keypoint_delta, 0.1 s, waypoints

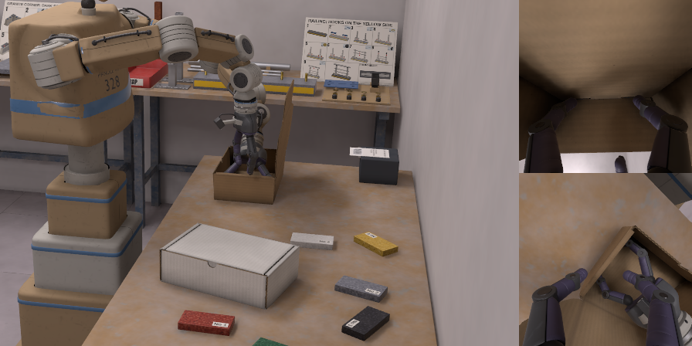R -16 681 1953, 1 100 2, -42 -2 91, 53, tips 0 -36 146, 0 34 146. L -13 769 1969, -10 71 -70, 99 0 -14, 85, tips 0 50 146, 0 -51 147. Base. Camera 786, 1 34 94, 100 -3 0

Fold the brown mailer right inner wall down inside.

R501497499518501509481501495t500500500i500501500 L499508498486505506516505501t500493500i500511500 B500500500
